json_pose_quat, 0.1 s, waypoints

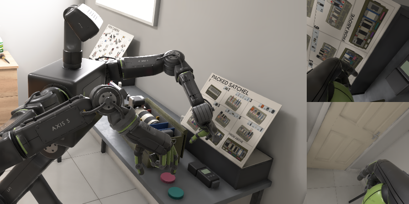R 422 -350 364, 17 3 -98, 97 17 17, 41, tips 15 8 124, 15 85 126, 6 44 74, -10 41 66, -22 39 59. L 508 228 170, -37 34 -87, -70 -72 2, 50, tips 15 -2 125, 15 -91 126, 6 -44 74, -10 -40 66, -21 -39 60. Base. Camera 509 -1010 814, -16 91 -38, 97 22 12
{"right": {"position": [0.422, -0.350, 0.364], "rotation": [0.056, 0.641, 0.762, 0.066], "gripper": 0.041, "thumb": [0.015, 0.008, 0.124], "index": [0.015, 0.085, 0.126], "middle": [0.006, 0.044, 0.074], "ring": [-0.010, 0.041, 0.066], "little": [-0.022, 0.039, 0.059]}, "left": {"position": [0.508, 0.228, 0.170], "rotation": [0.090, -0.894, 0.366, 0.242], "gripper": 0.050, "thumb": [0.015, -0.002, 0.125], "index": [0.015, -0.091, 0.126], "middle": [0.006, -0.044, 0.074], "ring": [-0.010, -0.040, 0.066], "little": [-0.021, -0.039, 0.060]}, "base": [0.000, 0.000, 0.000]}

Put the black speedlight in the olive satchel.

{"right": {"position": [0.422, -0.351, 0.363], "gripper": 0.042, "index": [0.015, 0.086, 0.126], "ring": [-0.010, 0.041, 0.065], "little": [-0.021, 0.039, 0.058]}, "left": {"position": [0.509, 0.228, 0.124], "rotation": [0.086, -0.895, 0.363, 0.243], "gripper": 0.049, "thumb": [0.015, -0.003, 0.124], "index": [0.016, -0.091, 0.125], "middle": [0.007, -0.044, 0.074], "ring": [-0.010, -0.040, 0.067], "little": [-0.021, -0.040, 0.058]}}
